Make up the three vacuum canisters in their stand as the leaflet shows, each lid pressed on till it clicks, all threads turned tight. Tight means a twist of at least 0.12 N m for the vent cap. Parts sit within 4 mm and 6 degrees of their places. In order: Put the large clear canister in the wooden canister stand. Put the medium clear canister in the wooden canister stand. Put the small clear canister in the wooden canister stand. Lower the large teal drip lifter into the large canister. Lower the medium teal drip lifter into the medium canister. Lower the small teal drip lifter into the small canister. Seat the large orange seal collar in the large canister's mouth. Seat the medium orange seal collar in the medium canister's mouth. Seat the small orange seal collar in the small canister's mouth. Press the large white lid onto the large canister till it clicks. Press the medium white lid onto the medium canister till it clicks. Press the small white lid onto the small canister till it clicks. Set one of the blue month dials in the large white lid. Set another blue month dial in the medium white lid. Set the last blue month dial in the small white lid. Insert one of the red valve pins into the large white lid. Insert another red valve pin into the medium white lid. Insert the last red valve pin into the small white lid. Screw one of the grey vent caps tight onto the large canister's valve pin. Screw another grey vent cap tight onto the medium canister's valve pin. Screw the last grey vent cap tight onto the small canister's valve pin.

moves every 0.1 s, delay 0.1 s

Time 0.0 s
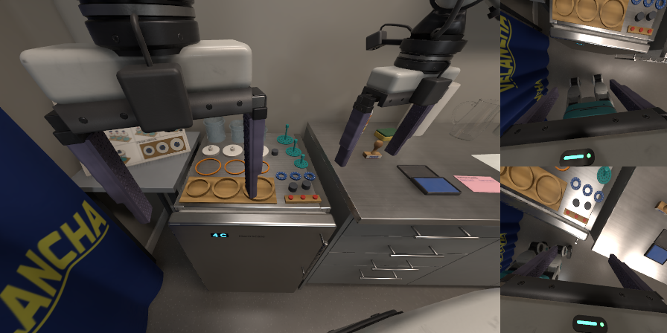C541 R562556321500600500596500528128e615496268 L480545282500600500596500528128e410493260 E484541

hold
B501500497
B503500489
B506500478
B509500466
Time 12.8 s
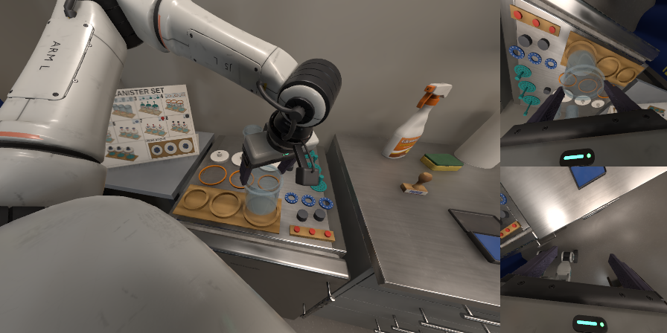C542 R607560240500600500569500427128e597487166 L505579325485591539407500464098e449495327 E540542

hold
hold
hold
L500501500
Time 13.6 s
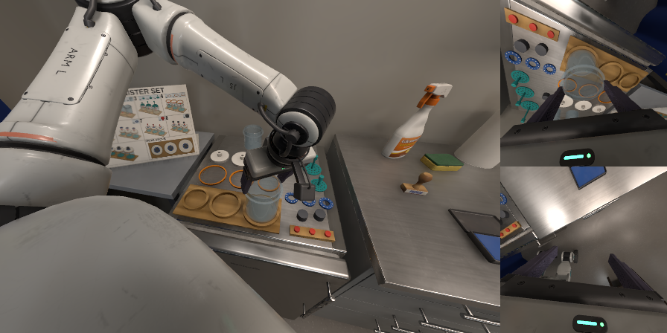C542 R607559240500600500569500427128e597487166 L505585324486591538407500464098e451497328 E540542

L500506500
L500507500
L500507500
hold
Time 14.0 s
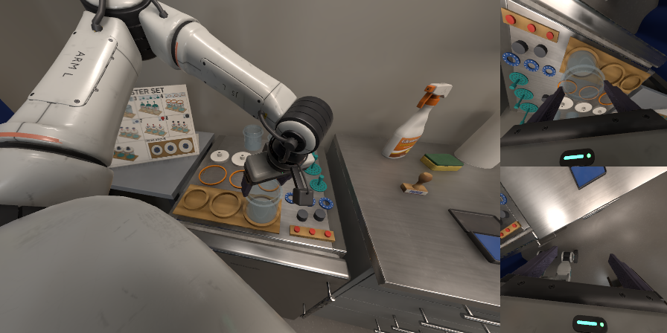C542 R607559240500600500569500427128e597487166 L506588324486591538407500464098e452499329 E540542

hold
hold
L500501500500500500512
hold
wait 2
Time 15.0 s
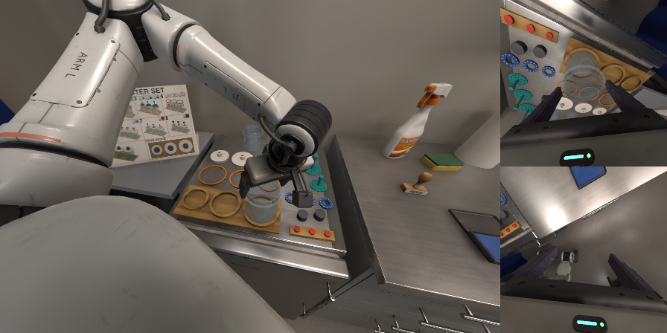C542 R607559240500600500569500427128e597487166 L505589324486591538407500464110e453499329 E540542

L499477513500500500490
L498479531
L497485545
L497491550e482505502
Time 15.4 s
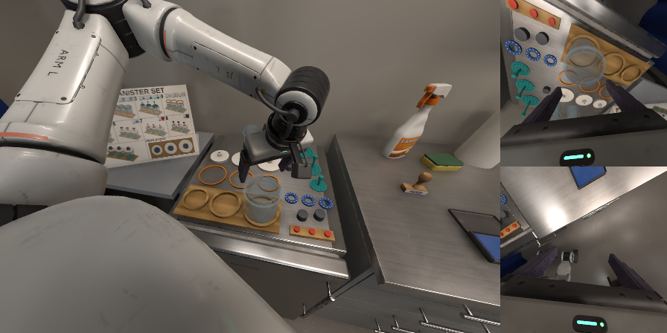C542 R607559240500600500569500427128e597487166 L505580334486591538407500464109e446498329 E540542

L497495551
L498497551
L497499552
L497500552
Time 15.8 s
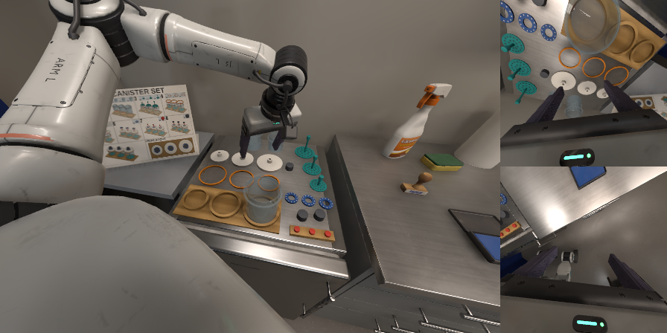C542 R607560240500600500569500427128e597487166 L504578356486592537407500464100e440502330 E540542

L497501551
L498502551
L498503552
L498505551e513507504
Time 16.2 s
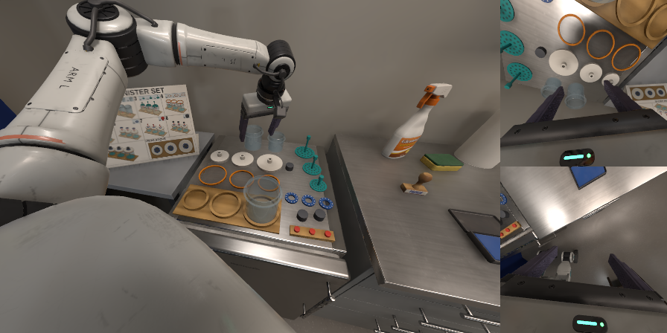C542 R607560240500600500569500427128e597487166 L502578379485592537407500464100e440506332 E540542

L497506551
L498506551
L499509551
L500512550
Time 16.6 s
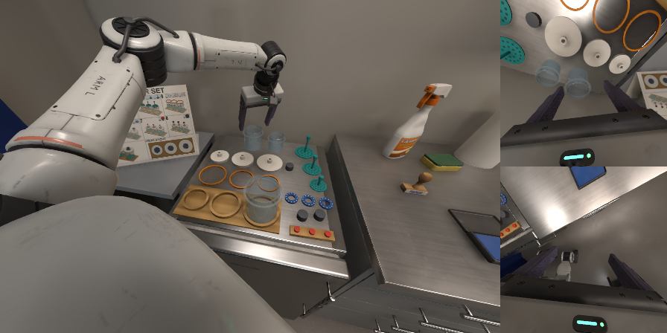C542 R607560240500600500569500427128e597487166 L501581402485592537407500464100e448511334 E540542

L499515542
L500517530
L501513517
L502506507
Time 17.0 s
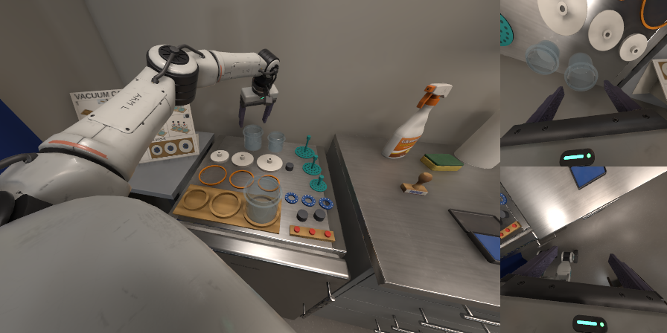C542 R607560240500600500569500427128e597487165 L500588418486592537407500464100e460520336 E540542

hold
hold
hold
L501507500
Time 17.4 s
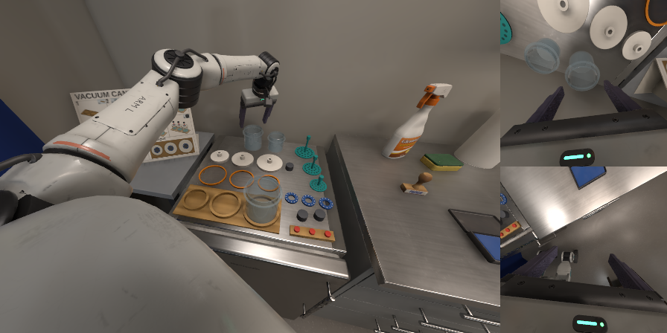C542 R607560240500600500569500427128e597487166 L500588419486591538407500464100e461521336 E540542

L501514500
L501517500
L500515501
L500510500
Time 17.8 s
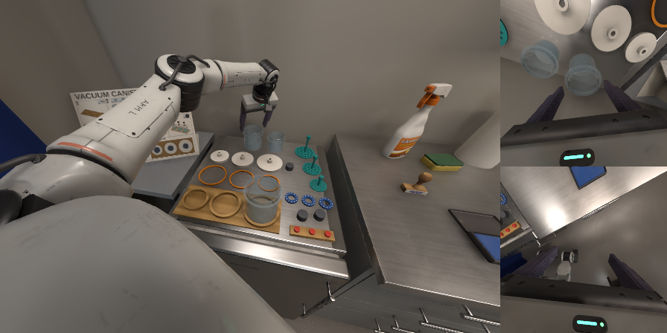C542 R607560240500600500569500427128e597487166 L501594419486591538407500464100e462524336 E540542

L500504500
L500501500
hold
hold
L500500500500500500476
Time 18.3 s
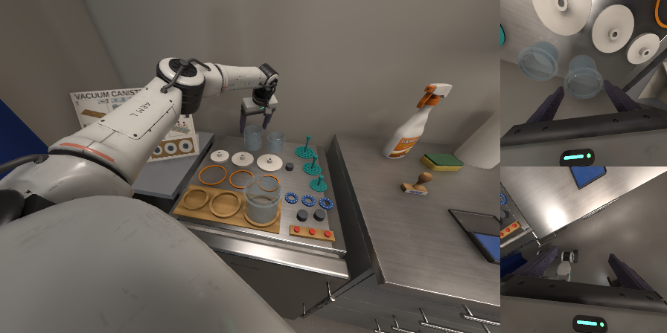C542 R607560240500600500569500427128e597487166 L501596419486591538407500464100e462525336 E540542

hold
hold
hold
hold
hold
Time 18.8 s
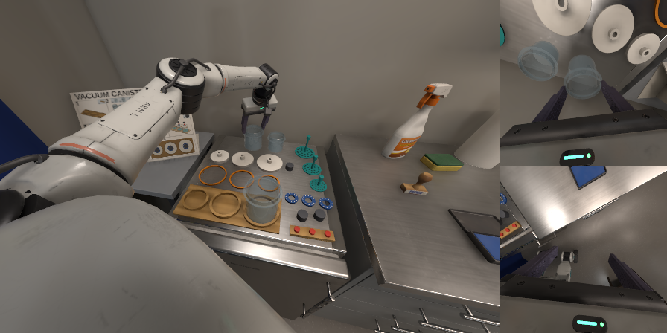C542 R607560240500600500569500427128e597487166 L501596419486591538407500464084e462525337 E540542

L500494499
L500483499500499500500
L497474492500497500500
L494471477500494500500
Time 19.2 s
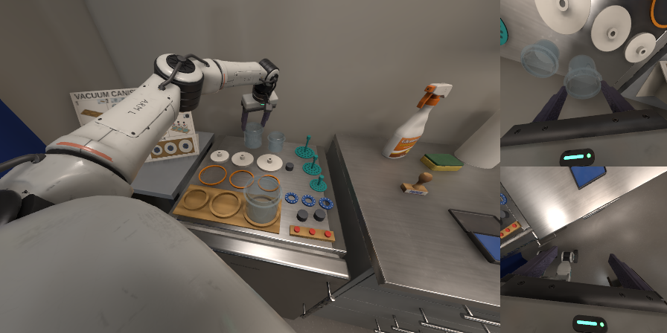C542 R607560240500600500569500427128e597487165 L500591418485591538407501463084e462523336 E540542

L490477464500492500500
L487488456499492500500e463484498
L486497452499492500500
L486500451499492500500
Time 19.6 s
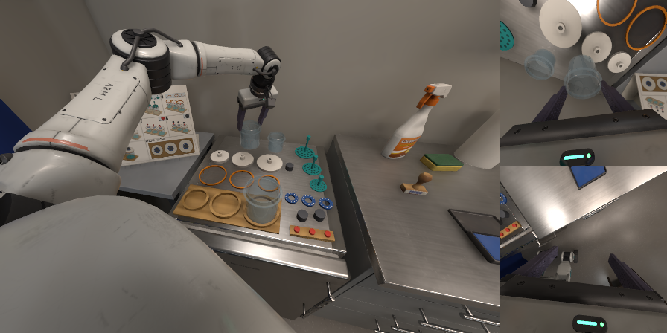C542 R607560240500600500569500427128e597487166 L496583402482591537412501453084e448514336 E540542

L486500450499492501500
L486500449499492501500
L486500449499492500500
L486500450498492500500
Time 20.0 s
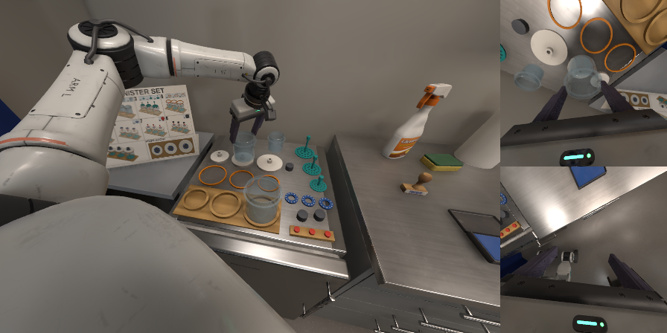C542 R607560240500600500569500427128e597487166 L490583380477591535418501443084e436512334 E540542

L486500450498492500500e486496495
L486501450499492501500e488495495
L486501450499491501500e490499497
L486502450499491500500e492498497
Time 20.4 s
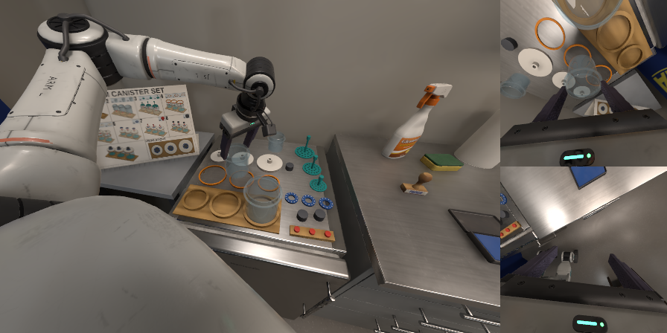C542 R607560240500600500569500427128e597487166 L483583355473591531426501433084e427510331 E540542

L487504450499492500500
L487505450499492501500
L489508457499493501500
L491511469499494500500
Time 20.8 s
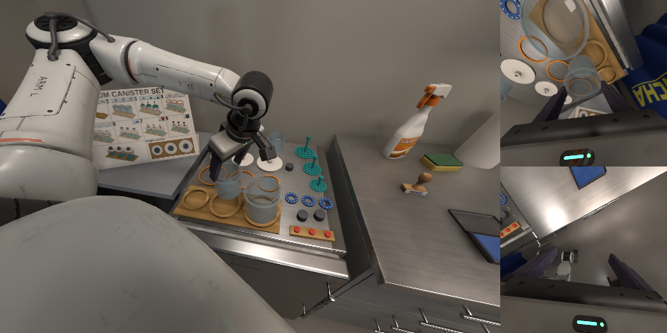C542 R607560240500600500569500427128e597487166 L478585337470591529433501425084e425510331 E540542

L494510481498496500500
L498505492
hold
hold
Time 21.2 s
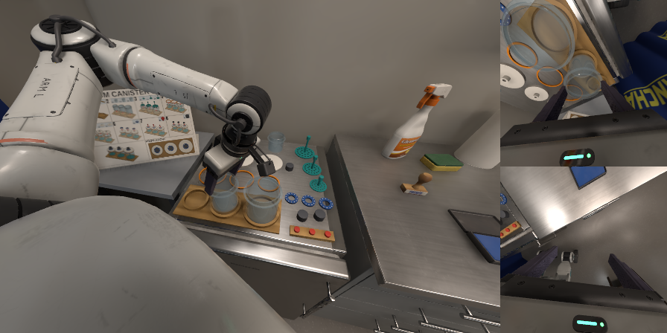C542 R607560240500600500569500427128e597487166 L476589330469592525437500422084e426510331 E540542

hold
L500502500
L500504500
L500505500
L500506501
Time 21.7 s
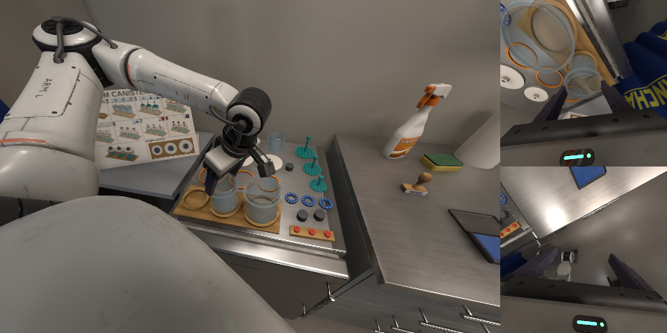C542 R607560240500600500569500427128e597487166 L476590330469591525437500422084e426511331 E540542

L500506500
L500507500
L500507500
L500506500e502499500
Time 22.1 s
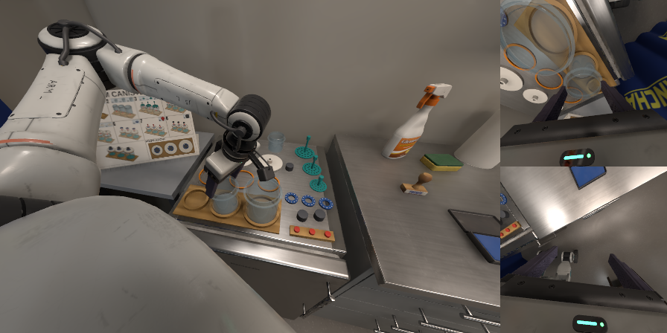C542 R607560240500600500569500427128e597487166 L475593330469592525437500422084e426512332 E540542

L500503500
hold
hold
L500501500500500500512
hold
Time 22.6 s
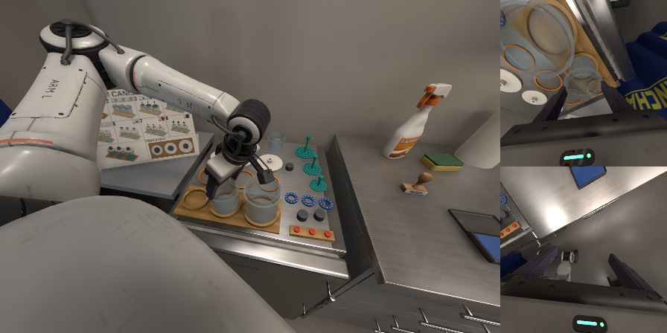C542 R607560240500600500569500427128e597487166 L475594330469591526437500422084e427512332 E540542

hold
hold
L501494501500501500500
L502482502500502500500
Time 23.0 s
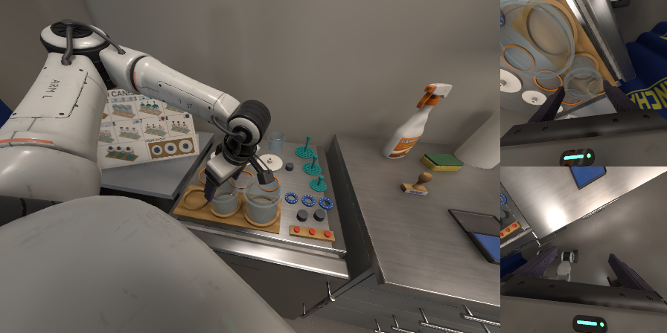C542 R607560240500600500569500427128e597487166 L475594330469591526437500422096e427512332 E540542

L508477512500507500490
L517480529500516500500
L524485541500522500500
L527491545500523500500e504498500
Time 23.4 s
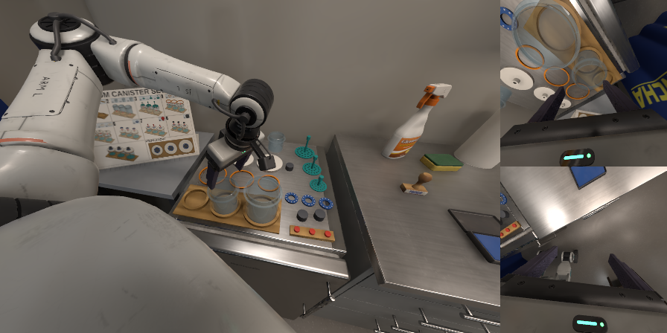C542 R607560240500600500569500427128e597487166 L480586337472591529427500431086e426510331 E540542

L528495546501524500500e506498501
L529497547501524500500e506502503
L529499547501524499500e507503503
L529500546501524499500
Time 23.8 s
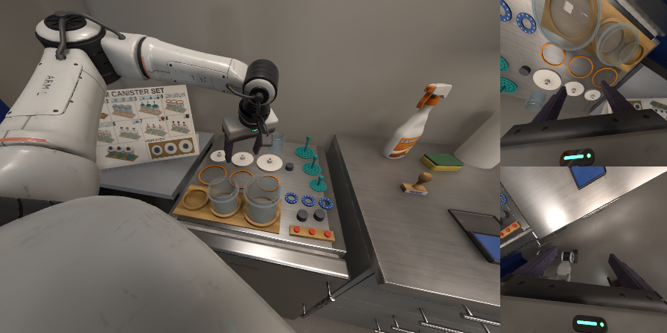C542 R607560240500600500569500427128e597487166 L492583357484592537408499461086e428510332 E540542

L529501546501524499500
L529502546501524499500
L530503545501524499500
L529505545501524499500
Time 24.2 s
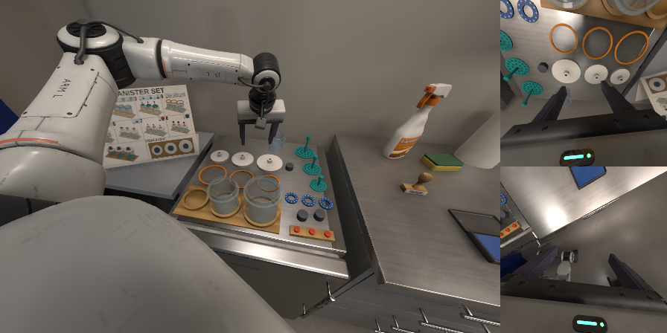C542 R607560240500600500569500427128e597487166 L505583377498592540400500497086e433512333 E540542

L529506545501524499500e520508505
L529508544501524499500
L529509542501523499500
L527511540501522499500
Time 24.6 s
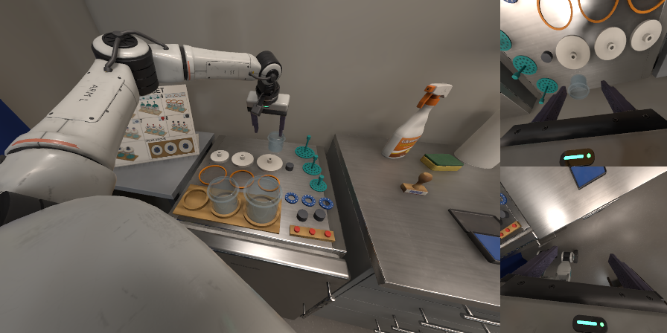C542 R607560240500600500569500427128e597487166 L517585397513592538405500533086e443516336 E540542

L524513535501520500500
L518516526501516500500
L512515517501512499500
L506509508
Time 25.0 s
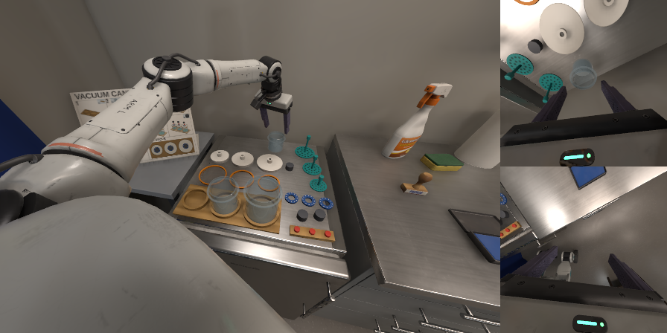C542 R607560240500600500569500427128e597487165 L527591411523592532419500559086e458525337 E540542

hold
hold
hold
L500507500
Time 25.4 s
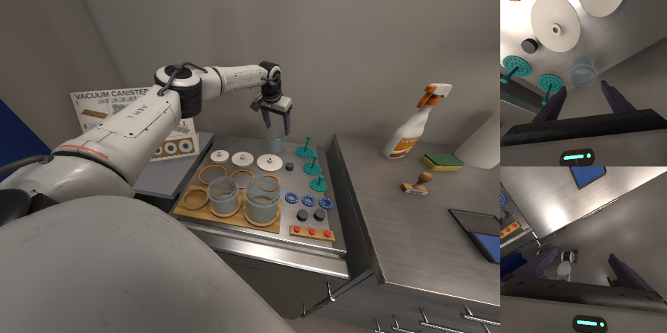C542 R607559240500600500569500427128e597487166 L529593413526591531422500563086e461528337 E540542

L500513500
L500516500
L500515500
L500510500
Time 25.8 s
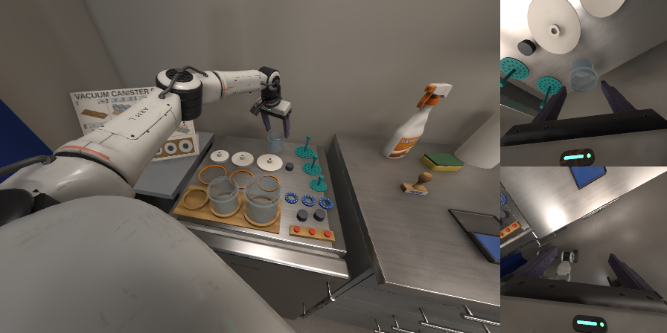C542 R607559240500600500569500427128e597487166 L529598413526591531422500563086e460530337 E540542

L500504500
hold
L500501500
hold
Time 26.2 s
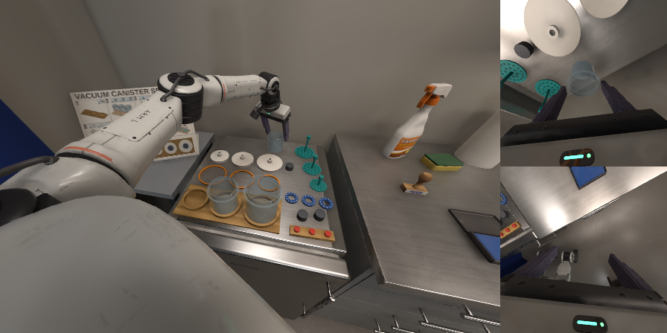C542 R607560240500600500569500427128e597487166 L529600414526591531422500563086e460531337 E540542

hold
L500500500500500500475
hold
hold
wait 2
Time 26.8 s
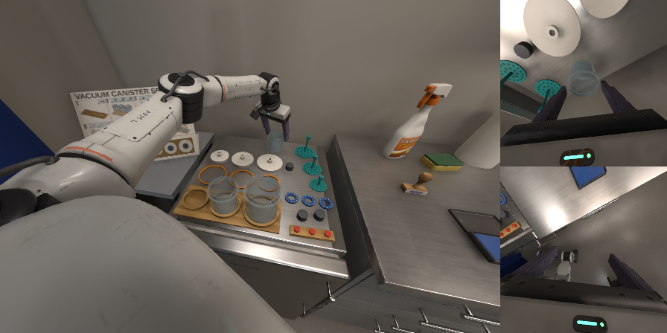C542 R607559240500600500569500427128e597487166 L529601414526591531422500563076e461531337 E540542

hold
L500497499
L500487499500502500500
L499475498500504500500
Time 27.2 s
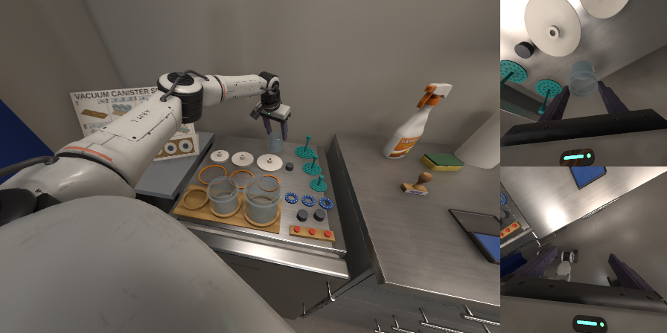C542 R607560240500600500569500427128e597487165 L529600413526591531423500563071e460531337 E540542

L494463493500507500500
L487457487500510500500
L480460479500511500500
L475466473499511500500
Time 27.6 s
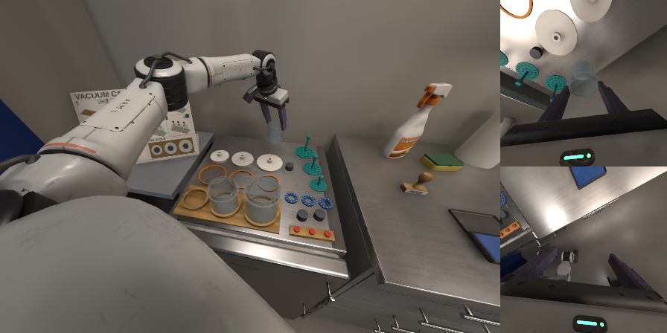C542 R607560240500600500569500427128e597487166 L523581408530591528432499574071e448522337 E540542

L470473469499512500500e452486494
L468478466499512500500
L466483464499512500500
L465487464499512500500
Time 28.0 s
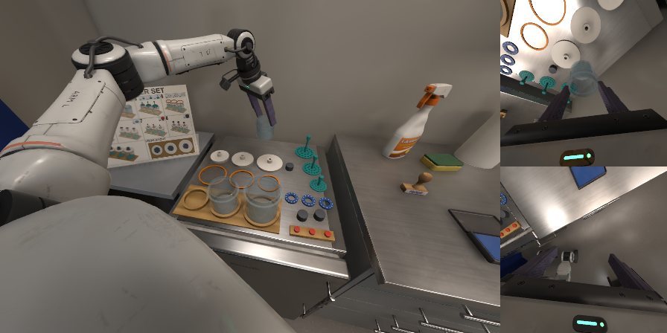C542 R607560240500600500569500427128e597487166 L511572395534591523444499583071e432518335 E540542

L464490464499512500500
L464491463498512501500
L464493462498512501500
L464495463499512500500
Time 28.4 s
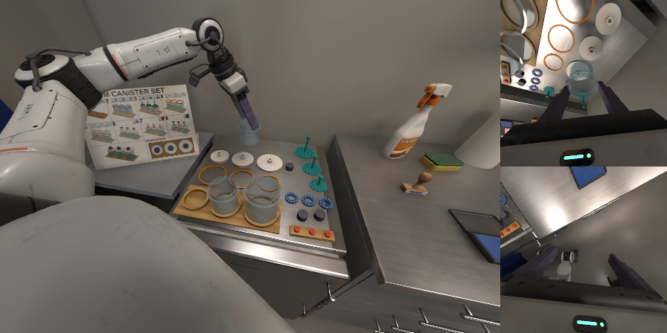C542 R607560240500600500569500427128e597487166 L496567379537591516460500592071e411522328 E540542

L464497463499512500500
L463498462499512500500
L463499462499512501500
L463499462499512501500
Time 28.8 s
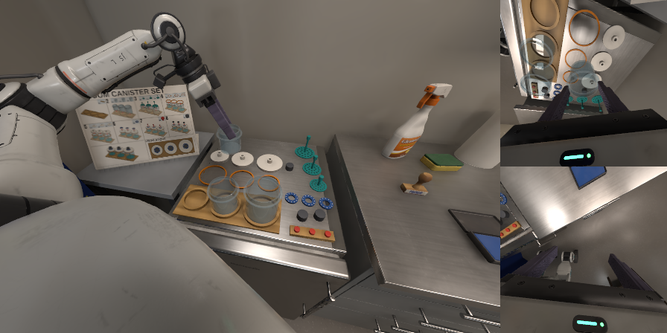C542 R607560240500600500569500427128e597487166 L479566363540591510477499597071e396531319 E540542

L463499462499512501500
L463500462499512500500e481525474
L463502462498512500500e484528474
L465506464498512501500e486527474
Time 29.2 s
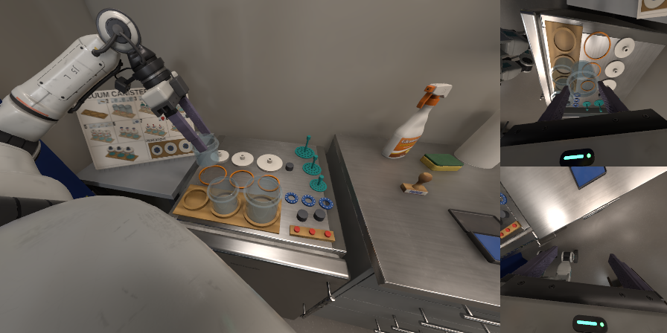C542 R607560240500600500569500427128e597487166 L463566346541591503495499600071e385541307 E540542

L472520471499512501500
L480535479499511501500e487516470
L489544488499509501500e489509473
L496547496499506500500e493508479
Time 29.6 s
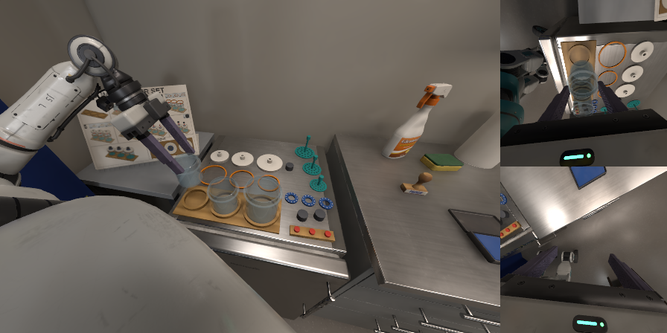C542 R607560240500600500569500427128e597487166 L452577335540591495512500599071e379551294 E540542

L499541500e496507485
L500530500e497505489
L500516500
hold
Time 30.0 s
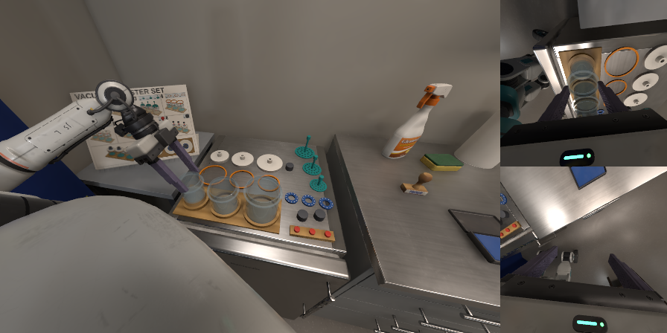C542 R607560240500600500569500427128e597487166 L452593334540591493516501599071e377554287 E540542

hold
hold
L500502500
L500504500
L500506500
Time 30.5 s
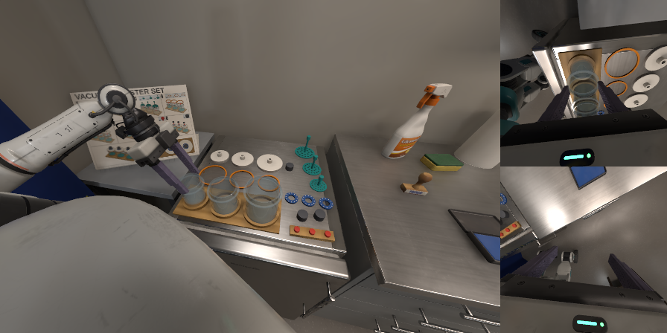C542 R607560240500600500569500427128e597487166 L452594334540591493516501599071e376555286 E540542

L500506500
L500506500
L500507500
L500507500
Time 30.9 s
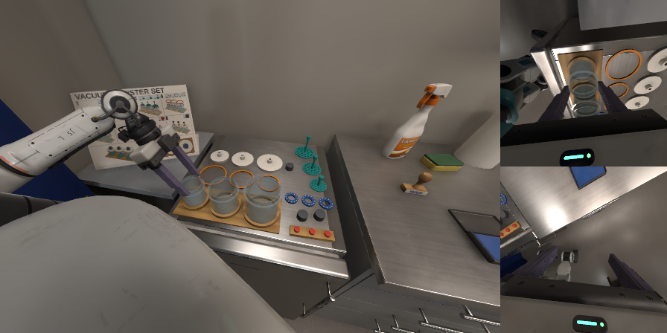C542 R607560240500600500569500427128e597487166 L452597334540591493516501599071e376555285 E540542

L499506500
L499504500
hold
hold
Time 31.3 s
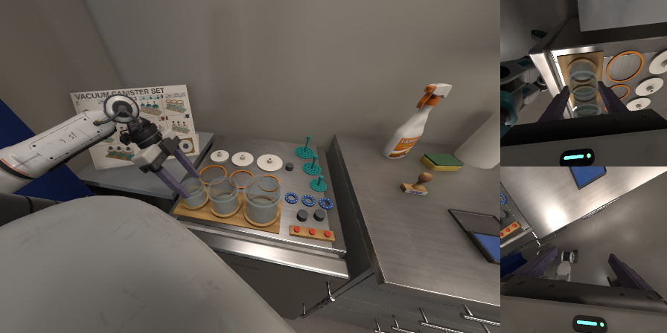C542 R607560240500600500569500427128e597487166 L451599334540591493516500599071e376555284 E540542

hold
L500500500
hold
hold
hold
L500500500500500500511
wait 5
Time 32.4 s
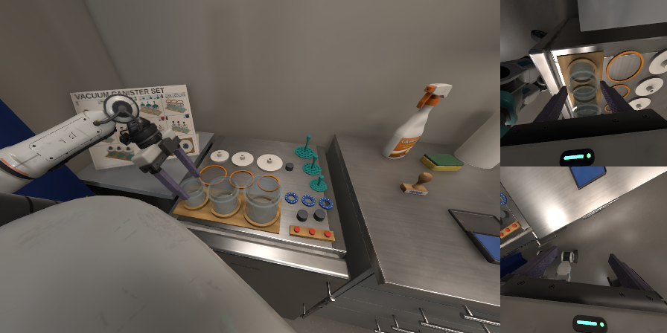C542 R607560240500600500569500427128e597487166 L451599334540591493516500599082e376555284 E540542

L500496501
L502485501
L508476505500498500500
L521472513500494499500
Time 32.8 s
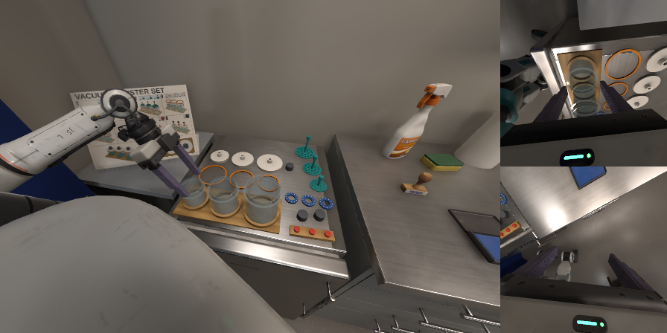C542 R607560240500600500569500427128e597487166 L452594335540591493515500599082e376554285 E540542

L533474520500492498460
L540480524500492498460e515482537
L543486526500491498460
L544490528500491497500
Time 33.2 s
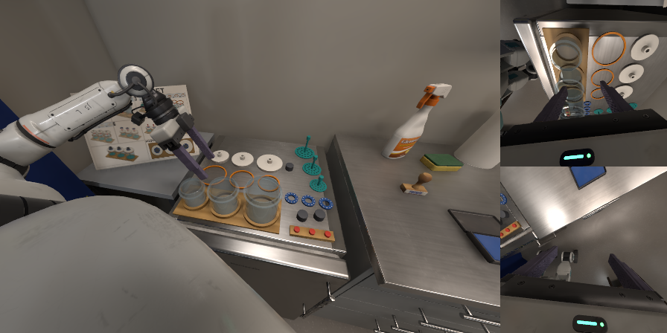C542 R607560240500600500569500427128e597487166 L467584344543590498503501600078e381547299 E540542

L544493528501491497463
L544494528501491497500
L544495528501491497500
L544497528501491497500
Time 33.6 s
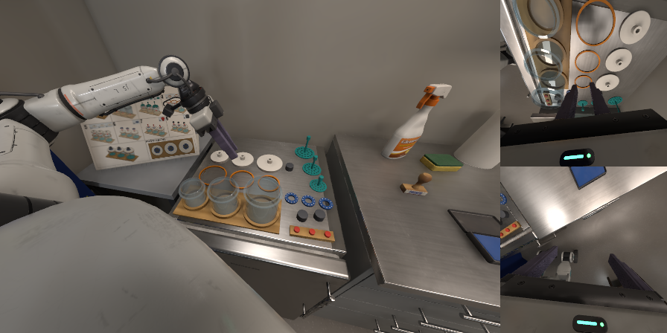C542 R607560240500600500569500427128e597487166 L487581356545589504490501599030e391536314 E540542

L544498529501491497500
L545498529502491497500
L545499529502491497500e536481520
L544500529501491497500e538484518
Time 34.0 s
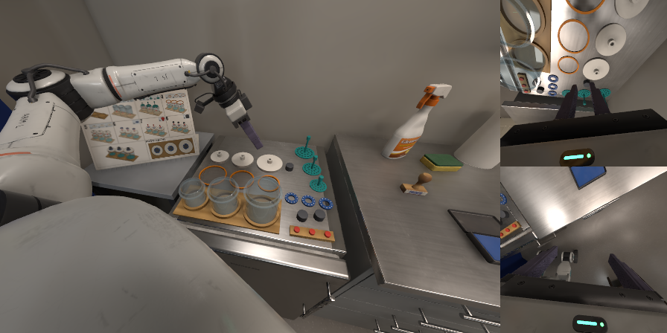C542 R607560240500600500569500427128e597487166 L507580368548587511477501597030e406527326 E540542

L543500529502491497500e541488517
L543502529502491498500
L544502529502491498500
L544503529502491498500
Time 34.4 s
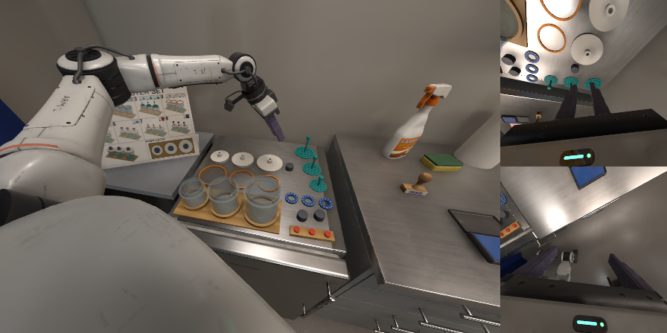C542 R607560240500600500569500427128e597487166 L527580381548586518464501593030e425521334 E540542

L543504530502491497500
L543506530502491497500
L543507529502491498500
L542509529502491498500
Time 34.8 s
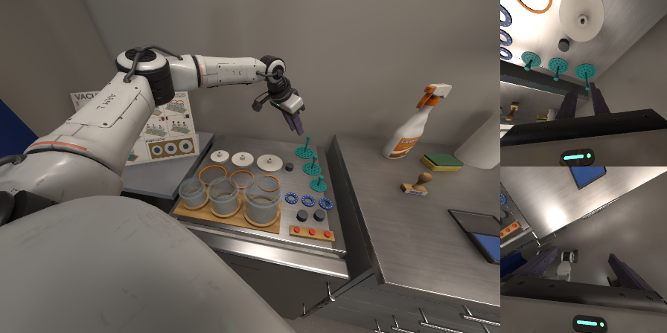C542 R607560240500600500569500427128e597487166 L546582393548584525452501588030e447521337 E540542

L538512526502491498500
L528515521502493498500
L517513514502495499500
L507508508
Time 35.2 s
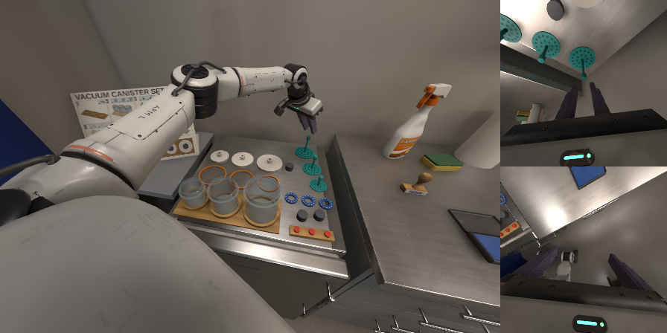C542 R607560240500600500569500427128e597487166 L561587403547583532443501582030e469527335 E540542

hold
hold
hold
hold
